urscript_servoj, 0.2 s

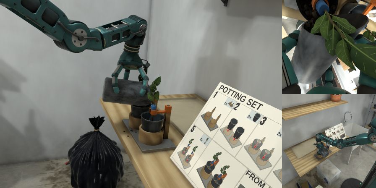R joints 0 48 56 14 -101 127, 578 -26 1051, -33 -33 -88, -46 -76 46, 102, tips 0 -74 150, 47 27 153, -44 25 153. Torso joints 827. Base. Camera -69 -717 1367, 68 66 -32, 71 -70 7
servoj([0.0056, 0.8378, 0.9764, 0.2389, -1.7594, 2.2235])
rq_move(78)
set_thumb([0.000, -0.074, 0.150])
set_index([0.047, 0.027, 0.153])
set_middle([-0.044, 0.025, 0.153])
set_torso([0.827])
set_base([0.000, 0.000, 0.0000])

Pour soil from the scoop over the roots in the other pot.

servoj([0.0072, 0.8391, 0.9790, 0.2441, -1.7650, 2.2243])
rq_move(104)
set_thumb([0.000, -0.047, 0.152])
set_index([0.034, 0.019, 0.151])
set_middle([-0.034, 0.019, 0.151])
set_base([0.000, 0.000, 0.0002])
